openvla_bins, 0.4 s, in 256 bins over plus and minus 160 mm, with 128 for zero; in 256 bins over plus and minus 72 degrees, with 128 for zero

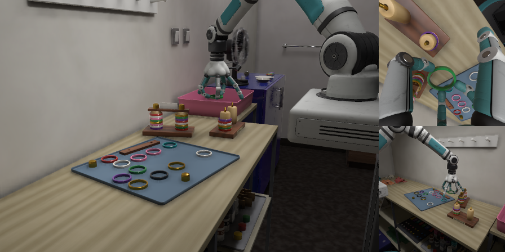R 112 -121 1412, 0 96 27, -57 22 -79, 55, tips 0 -36 137, 100 -32 139, 21 28 136, -21 28 136, -104 -34 137. Base. Camera 443, 0 -96 -27

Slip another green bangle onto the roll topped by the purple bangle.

160 138 174 128 128 128 63 128 128 128 128 128 128 128 128 128 128 128 128 128 128 128 128 128 128
